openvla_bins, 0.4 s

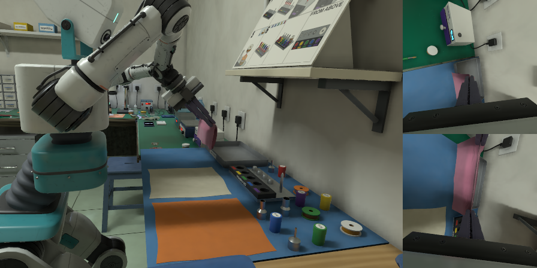R 34 -42 957, 64 70 31, 73 -68 2, 2. L -12 -83 1142, 64 70 32, 73 -68 2, 2. Base. Camera 326, 4 -98 -21

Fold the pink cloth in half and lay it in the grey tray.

172 131 139 133 132 106 4 173 130 139 133 133 107 4 128 128 128
